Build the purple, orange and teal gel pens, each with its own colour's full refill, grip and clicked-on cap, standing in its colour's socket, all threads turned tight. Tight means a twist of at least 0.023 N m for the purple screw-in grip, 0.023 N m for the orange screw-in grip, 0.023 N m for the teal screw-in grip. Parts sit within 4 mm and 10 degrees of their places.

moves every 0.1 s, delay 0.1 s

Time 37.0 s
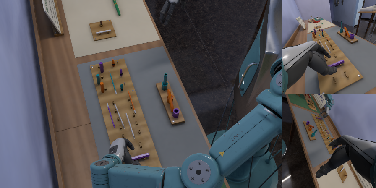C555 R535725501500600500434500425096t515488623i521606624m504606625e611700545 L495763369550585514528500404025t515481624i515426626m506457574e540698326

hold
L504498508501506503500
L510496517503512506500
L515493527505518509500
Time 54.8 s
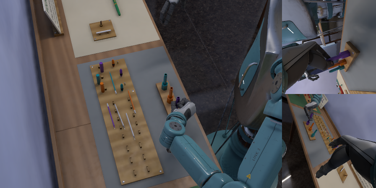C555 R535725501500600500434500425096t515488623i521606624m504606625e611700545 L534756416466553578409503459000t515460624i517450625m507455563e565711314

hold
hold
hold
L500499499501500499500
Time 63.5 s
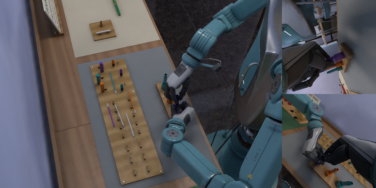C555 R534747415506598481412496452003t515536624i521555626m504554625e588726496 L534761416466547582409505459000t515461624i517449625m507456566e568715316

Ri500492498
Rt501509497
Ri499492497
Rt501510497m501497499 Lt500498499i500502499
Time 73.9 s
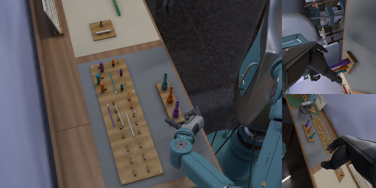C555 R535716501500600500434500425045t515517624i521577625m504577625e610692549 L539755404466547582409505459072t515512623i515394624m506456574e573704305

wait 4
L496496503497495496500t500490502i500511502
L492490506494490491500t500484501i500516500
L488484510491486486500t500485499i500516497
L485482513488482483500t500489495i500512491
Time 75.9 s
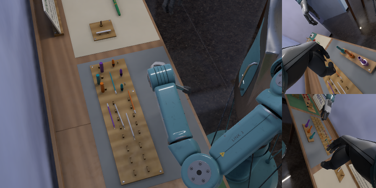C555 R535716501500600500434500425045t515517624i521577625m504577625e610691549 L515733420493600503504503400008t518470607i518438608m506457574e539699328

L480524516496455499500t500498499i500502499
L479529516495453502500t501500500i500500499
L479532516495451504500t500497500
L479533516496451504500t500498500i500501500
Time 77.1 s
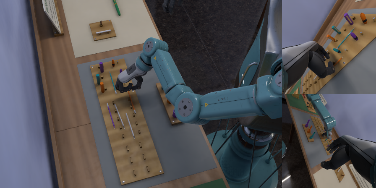C555 R535716501500600500434500425045t515517624i521577625m504577625e610692549 L491768437505598482596500526005t517468607i518438608m506457574e542715385

hold
hold
L501507500
L501513500
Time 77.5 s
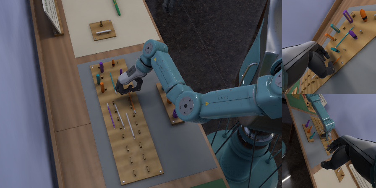C555 R535716501500600500434500425045t515517624i521577625m504577625e610692549 L491769437505598482596500527006t517468607i518438608m506457574e543715386

L501515500
L501514500
L501512500
L500508500
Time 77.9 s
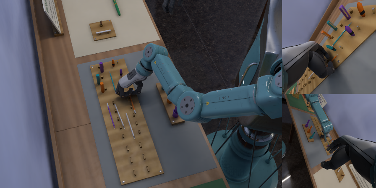C555 R535716501500600500434500425045t515517624i521577625m504577625e610692549 L491775437505598482596500527006t517468607i518438608m506457574e544716387

L500504500
L500503500t500501500
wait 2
Lt500495500i500504501
hold
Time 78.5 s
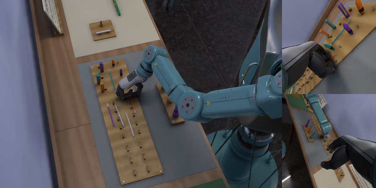C555 R535716501500600500434500425045t515517624i521577625m504577625e610692549 L491777437504598482596501527006t517468606i518438607m506457574e545717387

L501503500500500499500
L501503500i500504501
Li500504501
Lt500499500i500504501
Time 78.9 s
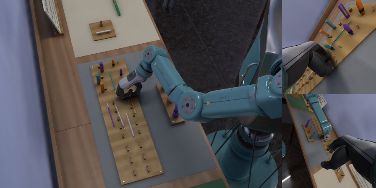C555 R535716501500600500434500425045t515517624i521577625m504577625e610692549 L491777437505598482596501527000t517463606i518441607m506457574e545716387

L502503500t500498500i500504500
Li500505500
Lt500497500
Lt500501500i500502500
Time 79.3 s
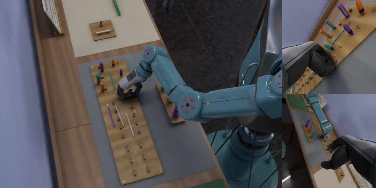C555 R535716501500600500434500425045t515517624i521577625m504577625e610692549 L491777437505598482596500527000t517462606i519445607m506457574e545716387

Lt500499498i500501499m500500499
Lt501497498i501502499m500500497
hold
Lm500500497
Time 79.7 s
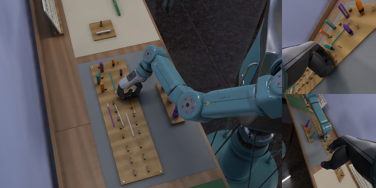C555 R535716501500600500434500425045t515517624i521577625m504577625e610692549 L491777437505598482596500527000t517462606i519446607m506457573e545716387

Li500503499m500500497
Lm500500497
Lm500500497
L501500499m500500497
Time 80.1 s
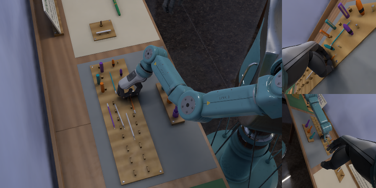C555 R535716501500600500434500425045t515517624i521577625m504577625e610692549 L491777437505598482596500527000t518462606i519446607m506457569e545716387

L501495499
L500487499m500500497
L500477500t500498499i500501500m500499498
L502472499503502498500m500499500
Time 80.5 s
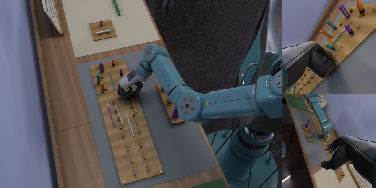C555 R535716501500600500434500425045t515517624i521577625m504577625e610692549 L491774437505598482596500527000t518462606i519446607m506457566e544716386

L504471498507505496500m500500502
L507473495512510492500i500502499e492501467
L512475493518515489500m500500502e495503457
L515476492522518486500t501497499
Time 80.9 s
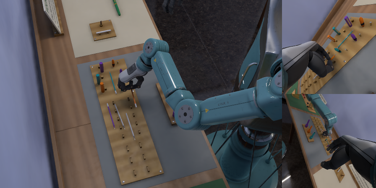C555 R535716501500600500434500425045t515517624i521577625m504577625e610692549 L493762436510599491598492519000t517462606i519446608m506456567e541716377

L516476491524519485500i501503499m500499500
L515476492524519485500t501497498m500500499
L515477493524519485500t501496498i501504498m500500498
L515477493524519485500t500496498
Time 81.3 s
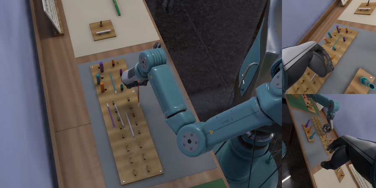C555 R535716501500600500434500425045t515517624i521577625m504577625e610692549 L500752434531593518595471486000t518462607i519446608m506456567e542718359

L515477493524519485500m500500498
L514478493525519485500
L514479494525519485500
L514478494524519486500
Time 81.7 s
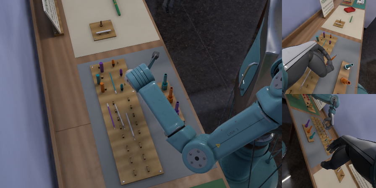C555 R535716501500600500434500425045t515517624i521577625m504577625e610692549 L508741432557574535578464449000t517462607i519446608m506456565e545718349

L515478495524519486500
L516478496524520485500
L516478496524520485500
L517481497522518486500
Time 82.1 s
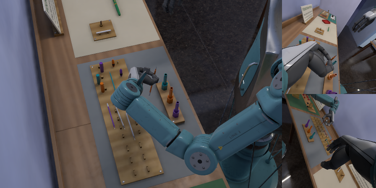C555 R535716501500600500434500425045t515517624i521577625m504577625e610692549 L515731429580546537553474419000t517462607i519446608m506456564e546719350

L519488499518515489500
L520497502514511492500i500503498
L521504503509507494500t501498499i500502499m500500501
L520509504504504497500m500500502
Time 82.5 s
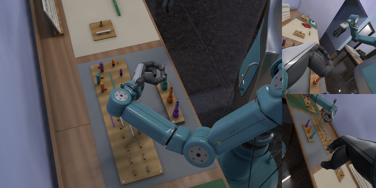C555 R535716501500600500434500425045t515517624i521577625m504577625e610691549 L523725428593523528530492405000t517462607i519446608m506456564e546721356

L519512505501502499500m500500503
L514510504
L507505502
hold
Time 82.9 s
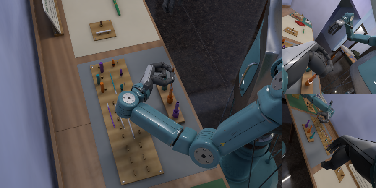C555 R535716501500600500434500425045t515517624i521577625m504577625e610692549 L531729430595519525526494404000t518462607i519446608m506456567e551725357

hold
L499504501503500500500
L498508501504500501500
L499510501503500501500
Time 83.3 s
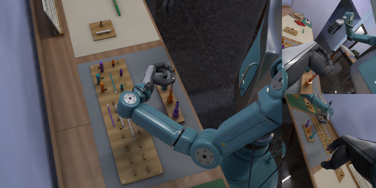C555 R535716501500600500434500425045t515517624i521577625m504577625e610692549 L531730430595519525526496404000t518462607i519446608m506456567e552725357

L500511500
L500518500
L500525500
L500530501
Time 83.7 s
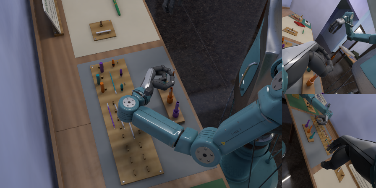C555 R535716501500600500434500425045t515517624i521577625m504577625e610692549 L531735430595519526527499404000t518462607i519446608m506456567e552726358

L500531500
L500526500
L500518500t500497498i501503498
L500509500
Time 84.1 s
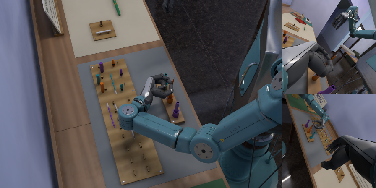C555 R535716501500600500434500425045t515517624i521577625m504577625e610692549 L531747431595519526526499404000t518462607i519446608m506456567e552726362

Lt500498499i500502499
hold
hold
R492505492500495500500 L500494500
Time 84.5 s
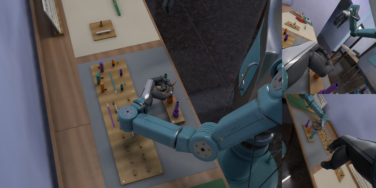C555 R535716501500600500434500425045t515517624i521577625m504577625e610692549 L531750431595519526526499404000t518462607i519446608m506456567e552726362

R483510484500490500500 L500488500
R475514477500485500500 L500481500
R470516474500483500500 L500475500
R469518472501482500500 L500469500
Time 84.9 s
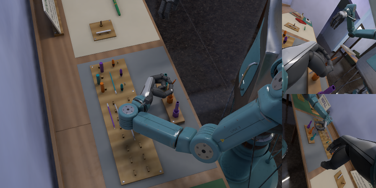C555 R529720495500600500445500417045t515517624i521577625m504577625e601695544 L531745431595519526527499404000t518462607i519446608m506456567e552726361

R469518471501482500500 L500466500
R470517471500482500500 L500469500501499498500
R470517472500482500500 L500476500502498496500t500497499
R469517472500482501500 L500487500503497492500t500496498i501503498
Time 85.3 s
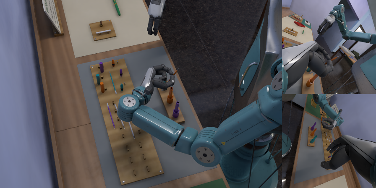C555 R516728483501600500469500405045t515517624i521577625m504577625e583698532 L531732431595519526527499404000t518462607i519446608m506456567e552726358

R469517472500483501500 L499496500503496490500t500497499i500502499
R469517472500483501500 L500501500504495488500
R470517473500483500500 L500501500504495488500
R476514478500486500500 L501502500504495488500
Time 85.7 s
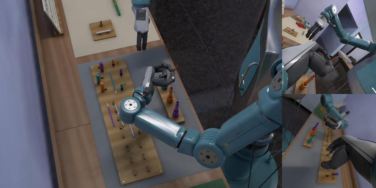C555 R502735471500600500495500400045t515517624i521577625m504577625e567695514 L531728431595505532532499405000t517462607i519446607m506456567e555728358

R483510484501490501500 L500501500504495488500
R491506493501495501500 L501501500504496488500
L501501500504496488500
L501502501504496489500
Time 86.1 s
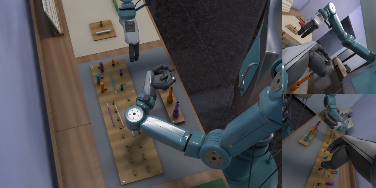C555 R495739463500600500511500401045t515517624i521577625m504577625e557687497 L531727431591486538538498408000t517462607i519446607m506456567e560731359

R500500500 L501501501503496491500
L500500500502497494500
hold
L500500500500500500500
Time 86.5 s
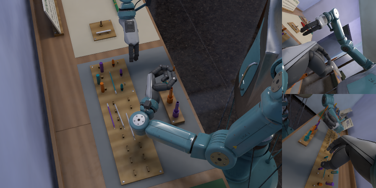C555 R495739464500600500511500401045t515517624i521577625m504577625e557687497 L531727431586472542543497410000t517462607i519446607m506456567e564733359

hold
L500501500
L500504499501500501500
L501506498502500502500
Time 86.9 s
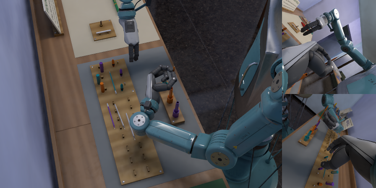C555 R495739464500600500511500401045t515517624i521577625m504577625e558687497 L531728431586472542543497410000t517462607i519446607m506456567e564733359

L501508499
L500509500501500501500
L500509500e495498499
L500509500e495498497
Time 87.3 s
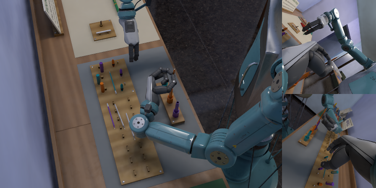C555 R495739464500600500511500401045t515517624i521577625m504577625e557687497 L531731431587473542543500410000t517462607i519446607m506456567e564733360

L500506499500500500500e497499498
Le499500499
hold
hold
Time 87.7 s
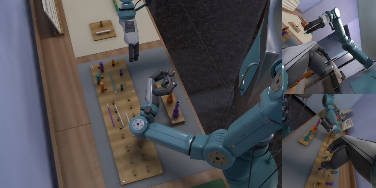C555 R495739464500600500511500401045t515517624i521577625m504577625e557687497 L531733431587473541543500410000t517462607i519446607m506456567e563732359

L499509501500500501500
L498518501499500502500
L499520500497500506500
L500518499495500510500
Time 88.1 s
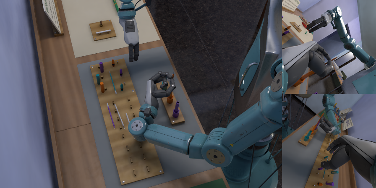C555 R495739464500600500510500401045t515517624i521577625m504577625e557687497 L531738431587475542543500410000t517462607i519446607m506456567e562732361

R500500500 L500517499494500512500
L499516500494500511500
L499514500496500508500
L500512500498500505500
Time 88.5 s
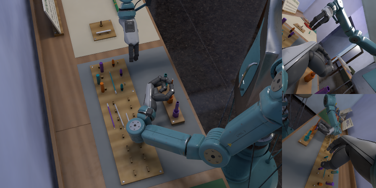C555 R495739464500600500510500401045t515517624i521577625m504577625e557687497 L531746431590492543543500410000t517462607i519446607m506456567e559731360

L501507500499500503500
hold
hold
hold
Lt500498499i500501500
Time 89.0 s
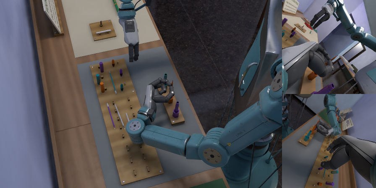C555 R495739464500600500511500401045t515517624i521577625m504577625e557687497 L531748431590496543543500410000t517462607i519446607m506456567e559730360

Lt501500500i500501500
Lt500501500i500499500
Lt500502500i500498500
Lt500503500i500497500
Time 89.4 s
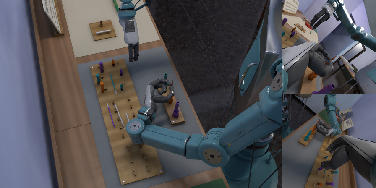C555 R495739464500600500511500401045t515517624i521577625m504577625e557687497 L531748431590496543543500410000t518462607i519446608m506456567e559730360

Lt500506500i499492500m500500502
Lm500501504
Lt500503499
Lm500501504
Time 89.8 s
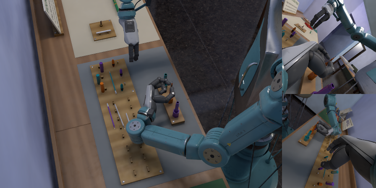C555 R495739464500600500511500401045t515517624i521577625m504577625e557687497 L531748431590496543543500410004t518467607i518440608m506456569e559730360

Lm500500502
Lm500500502
Lm500499502
L494498498
L483494493
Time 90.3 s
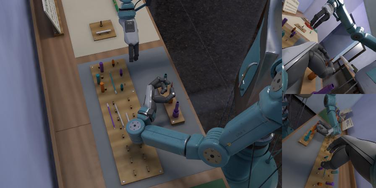C555 R495739464500600500511500401045t515517624i521577625m504577625e557687497 L531748431590496543543500410006t518468606i518438608m506457573e559730360

L475491488497498501500
L472493485493495503500
L473498484487491506500
L474503484480486508500
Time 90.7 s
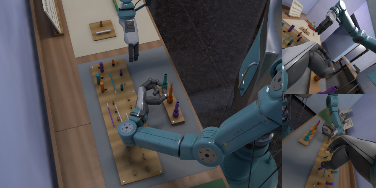C555 R495739464500600500511500401045t515517624i521577625m504577625e557687497 L522746427589500546546497411006t518468606i518438608m506456574e553727358

L476507485476483510500
L477508485475482511500
L477509486474482511500
L477509486474482511500
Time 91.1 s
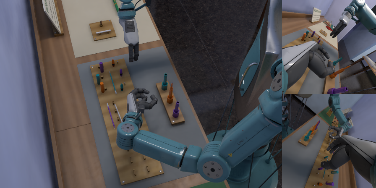C555 R495739464500600500511500401045t515517624i521577625m504577625e557687497 L511749421574529560566478428006t518468606i518437608m506456574e556725345

L478508487474483511500
L478509488474483511500
L477509488474482512500
L477509488474482512500
